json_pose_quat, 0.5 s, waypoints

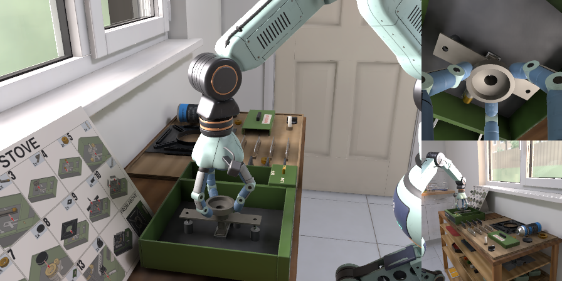R 428 318 88, -1 -1 -100, 100 2 -1, 51, tips 0 -34 146, 27 16 146, -31 17 146. Base. Camera 267 1000 497, 23 -90 -37, -97 -24 -3
{"arm": {"position": [0.428, 0.318, 0.088], "rotation": [0.002, -0.699, -0.715, 0.007], "gripper": 0.051, "thumb": [0.000, -0.034, 0.146], "index": [0.027, 0.016, 0.146], "middle": [-0.031, 0.017, 0.146]}, "base": [0.000, 0.000, 0.000]}

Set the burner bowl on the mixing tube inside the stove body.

{"arm": {"position": [0.428, 0.318, 0.078], "gripper": 0.036, "thumb": [0.000, -0.012, 0.138], "index": [0.003, 0.002, 0.134], "middle": [-0.004, -0.001, 0.132]}}
